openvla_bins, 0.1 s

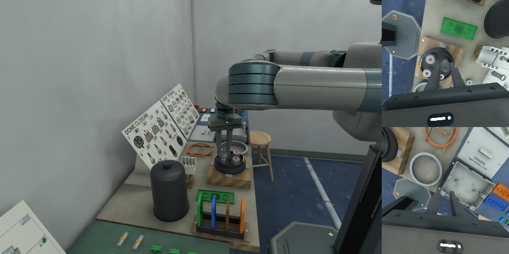R 269 -60 1149, 4 91 41, -13 -41 90, 30. L 143 110 881, 4 91 41, -98 12 -17, 30. Base. Camera 601, -4 -91 -41

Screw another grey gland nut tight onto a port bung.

128 128 128 128 128 128 59 128 131 129 128 128 128 36 128 128 128
